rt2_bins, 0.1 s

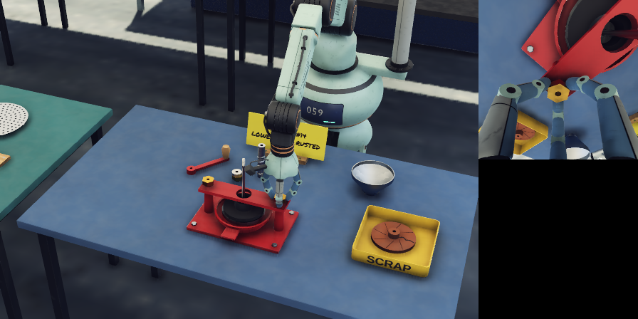R 625 38 899, 0 -1 -100, -97 -24 1, 27, tips 0 -21 147, 19 11 146, -19 11 147. Base. Camera 2041 475 2047, -77 -30 -57, -36 93 0

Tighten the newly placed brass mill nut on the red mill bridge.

0 128 128 128 128 128 130 233 128 126 129 131 130 130 125 130 130 128 128 128
